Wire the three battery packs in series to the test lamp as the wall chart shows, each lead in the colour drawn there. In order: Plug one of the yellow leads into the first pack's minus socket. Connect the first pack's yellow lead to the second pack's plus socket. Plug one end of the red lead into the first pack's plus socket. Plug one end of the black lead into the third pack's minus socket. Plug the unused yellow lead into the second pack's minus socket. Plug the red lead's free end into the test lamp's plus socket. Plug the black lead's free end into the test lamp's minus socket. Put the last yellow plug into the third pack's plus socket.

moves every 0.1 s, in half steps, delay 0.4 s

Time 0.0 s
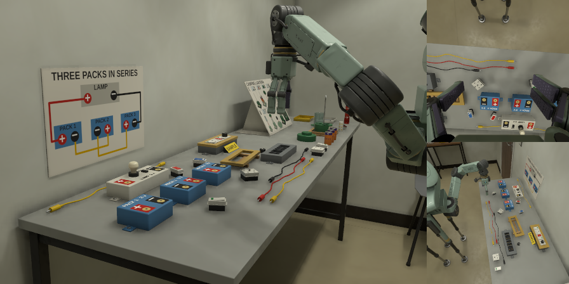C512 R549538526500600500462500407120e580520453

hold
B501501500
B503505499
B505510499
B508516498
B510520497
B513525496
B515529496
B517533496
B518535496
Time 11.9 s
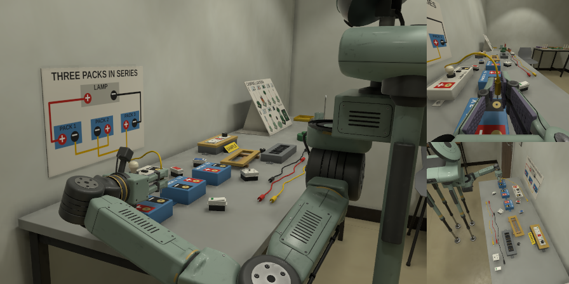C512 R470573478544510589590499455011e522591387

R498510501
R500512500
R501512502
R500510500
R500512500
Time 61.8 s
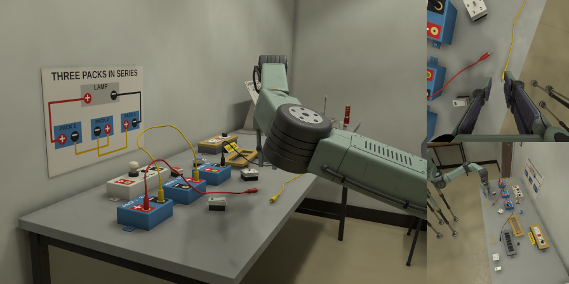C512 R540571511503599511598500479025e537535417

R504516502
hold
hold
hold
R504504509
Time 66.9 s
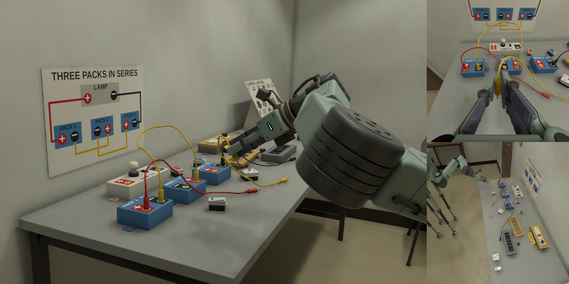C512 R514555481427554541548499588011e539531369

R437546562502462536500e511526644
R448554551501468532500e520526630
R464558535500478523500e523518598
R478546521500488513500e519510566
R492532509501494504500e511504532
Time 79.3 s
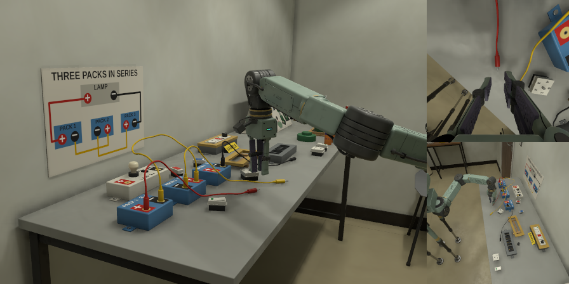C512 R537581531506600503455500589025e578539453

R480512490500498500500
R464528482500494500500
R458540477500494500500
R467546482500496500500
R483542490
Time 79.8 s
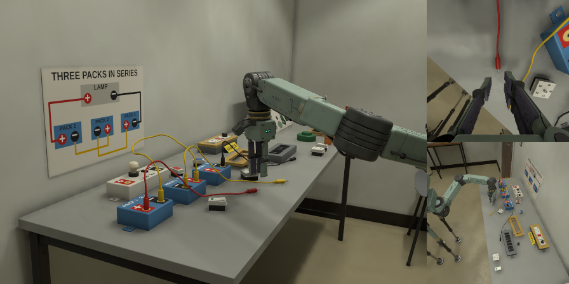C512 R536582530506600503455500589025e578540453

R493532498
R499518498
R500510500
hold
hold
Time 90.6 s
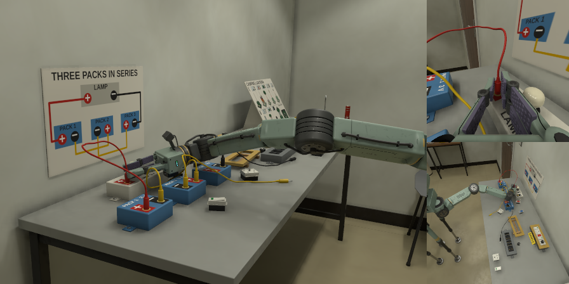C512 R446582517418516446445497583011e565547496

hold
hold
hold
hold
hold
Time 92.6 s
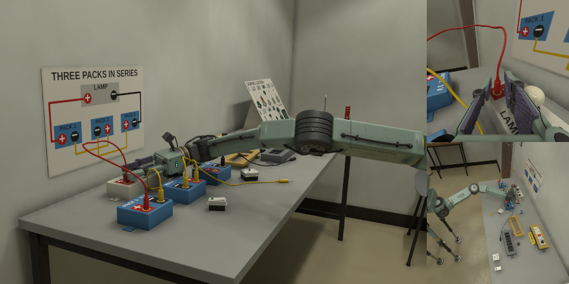C512 R446582517417515446445498583025e565548496

R537446522504500495500
R546412528509500488500
R562406536515502476500
R576418548520502467500e524434475
R586438558524502462500e512472476
R595452567524504459500e508484487
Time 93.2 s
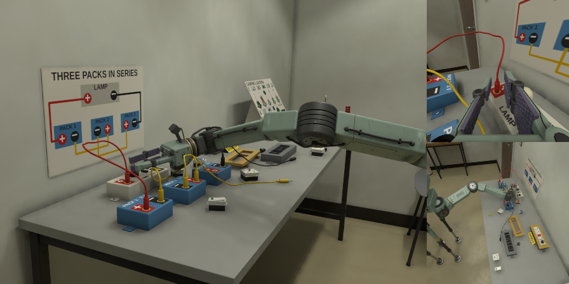C512 R452575521418519446445498584025e566542494

R596468571524504462500e506484505
R596478575521502464500
R597490583519502466500
R596498585519500468500
R596504585517500472500
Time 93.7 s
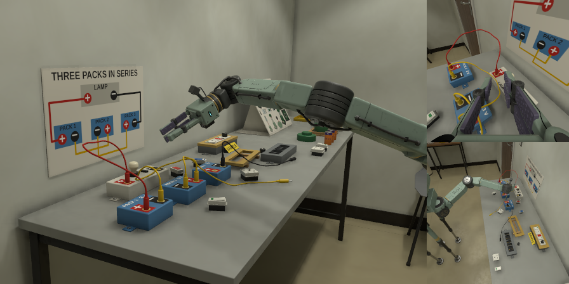C512 R474557535427553456447498585025e570529488

R596508585515500474500
R595514587515500474500e500496547
R595516587515498474500
R596518585514498475500
R598520584514496475500
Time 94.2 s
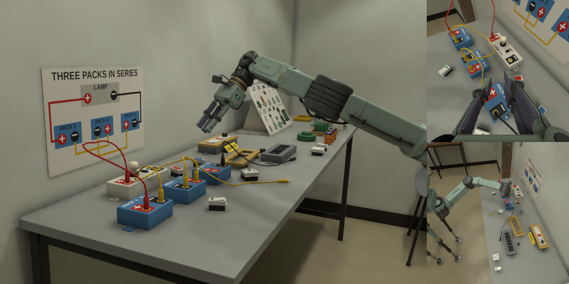C512 R500555557444577468448498586025e571526495

R598522584515494474500
R599522583516494475500
R598524581515494476500
R597524580513492478500e510500547
R596526578514490479500e511500544
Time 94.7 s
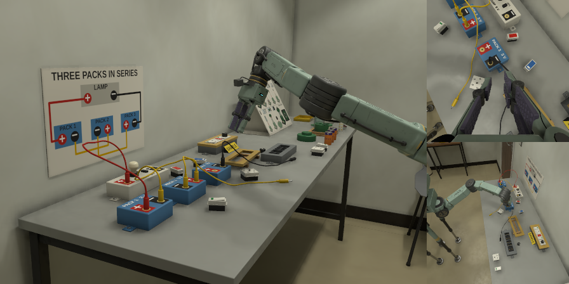C512 R526559579464591478446499584025e571526507

R596526578514488479500
R596528578514488479500
R595530581516486481500
R595534581515486484500
R590538577514484485500
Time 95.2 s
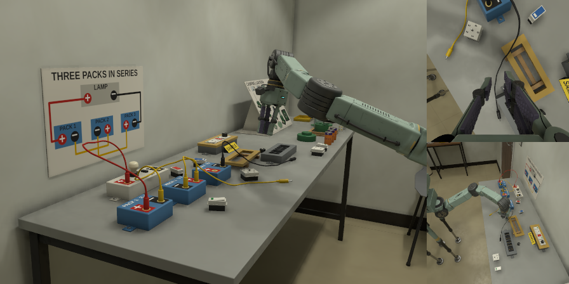C512 R553566601484598489440499580025e573529520

R575542564510486487500
R558542547510488490500
R533536528508492494500
R513526510505496496500
R504514502
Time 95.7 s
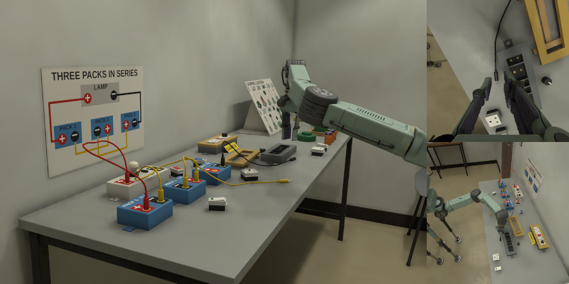C512 R578575621500600500430500571025e575535533

hold
R497500500
hold
hold
hold
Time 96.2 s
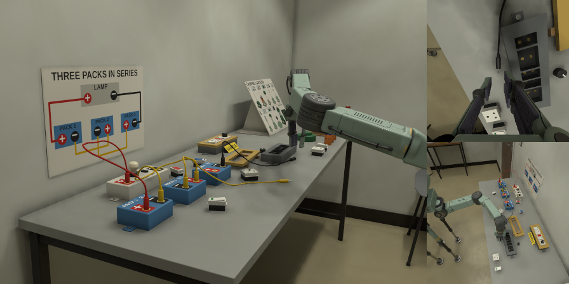C512 R584582626504600504426500568025e575540536

R500502500
R502506499500498500500
R503510498
R502512499500498500500
R502512499
R500512500
R500512500
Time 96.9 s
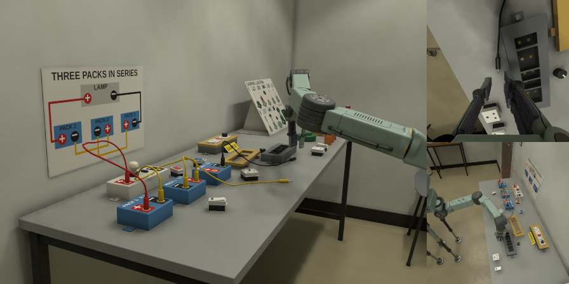C512 R584582626504600505426500567025e575541536

R500512500
R500512500
R500512500
R500512500
R500510500
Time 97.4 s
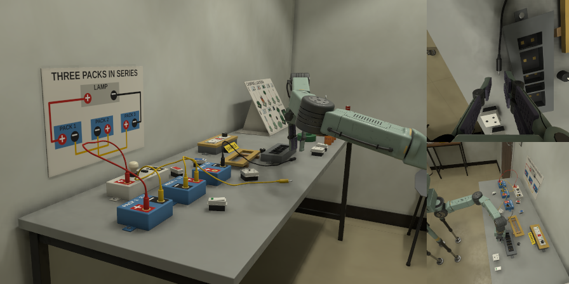C512 R584585626504600505426500567025e574542535

R500510500
R500512500
R500512500
R500512500
R500512500
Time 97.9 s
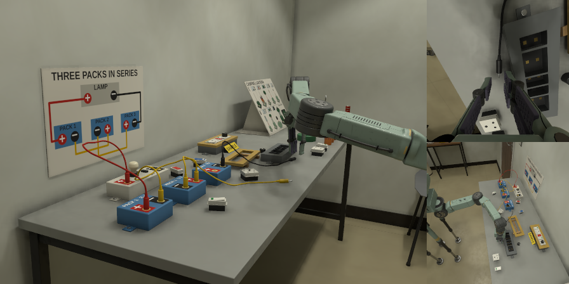C512 R584589626504600505426500567025e574544535

R500512500
R500512500
R500512500
R500510500
R500510500e497512500
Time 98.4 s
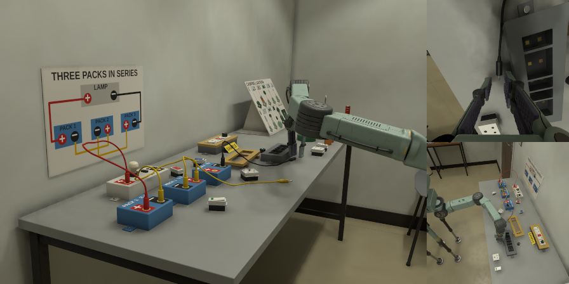C512 R584592626504600505426500567025e574545534

R500500500
hold
hold
hold
hold
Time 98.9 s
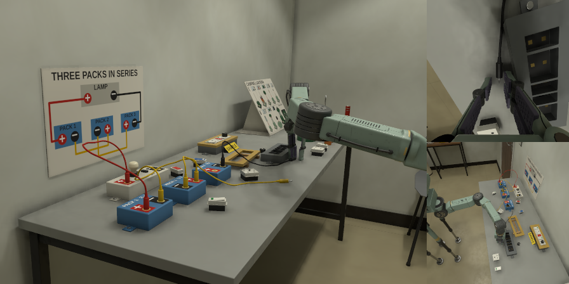C512 R584594626504600505426500567024e573547534

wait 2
R503498498
R505498496502500499500
R508498491
R513500488
R515500486
R513498490
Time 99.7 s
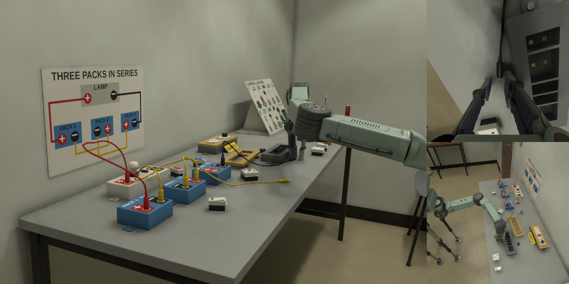C512 R585594626504600505426500567025e573547534

R506498495
R503500498
hold
hold
hold
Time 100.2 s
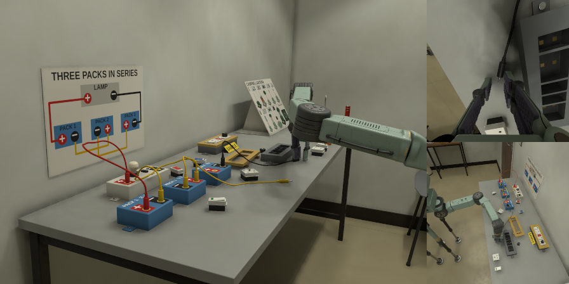C512 R588594623505600505426500567025e572547532

hold
R495500496500512500500
R490500490500524500500
R481500482500528500500
R475500476500528500500
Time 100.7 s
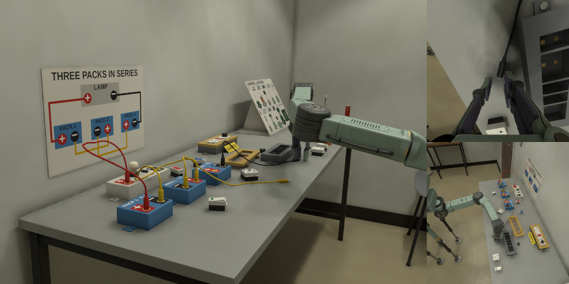C512 R588594623505600505426500567025e572547531

R475500476500518500500
R477500480
R483500488
R491500494500500500475
R496502498
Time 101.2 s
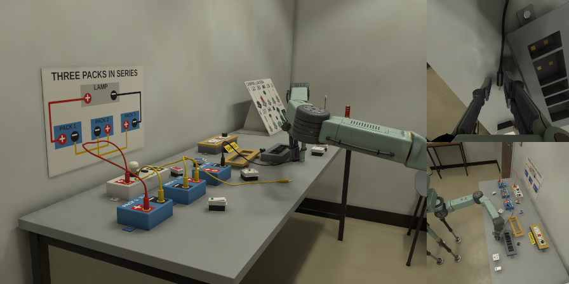C512 R584594619506600504441500581025e570548528

R499504498
hold
hold
hold
hold
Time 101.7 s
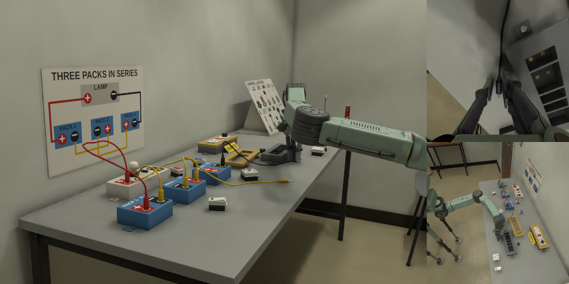C512 R580594616506600504442500581014e569548525

hold
R497484500498500501500
R495462496
R483428490496504505500
R467404482494508509500
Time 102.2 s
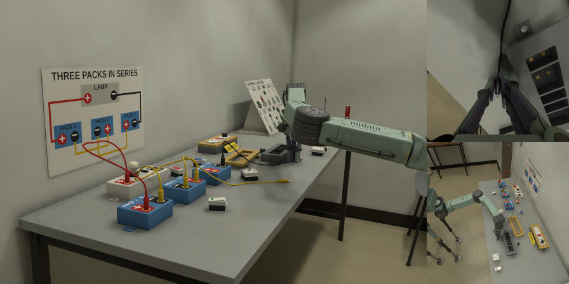C512 R581594616506600504442500581012e569548525

R448400474492510513500
R432408463490510517500
R419424455488510521500
R408440451485508524500
R398456447483506528500
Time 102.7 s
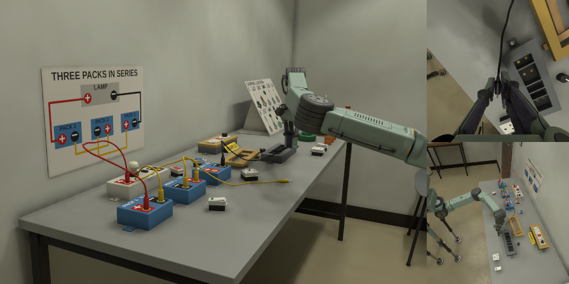C512 R575578614501600501445500584012e571540525

R395470446484506529500
R390482443484504532500
R392490443484500532500
R388496441482500533500
R390498443484500535500
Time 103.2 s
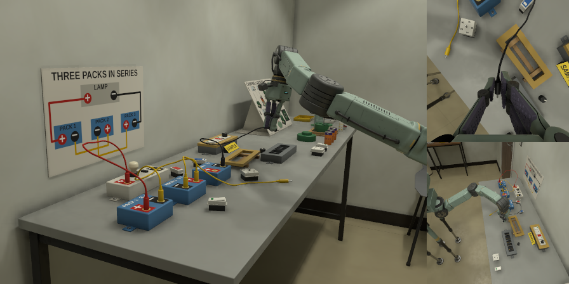C512 R551561601480597490452499588012e574527522

R391500441482498536500
R390498440482498536500
R391498441480498537500
R390500440482496539500
R392504443480496540500
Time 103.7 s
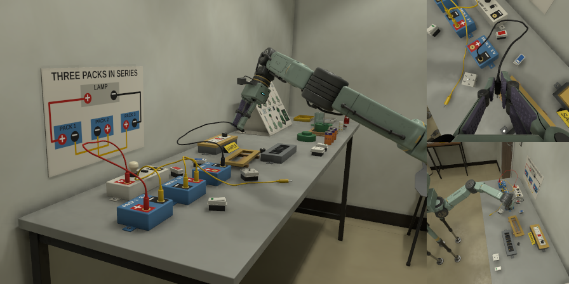C512 R522558586453585476453499588012e575522515

R393508440478496541500
R396516438477496540500
R399526438477494540500
R402538439477494540500
R411552444479494538500
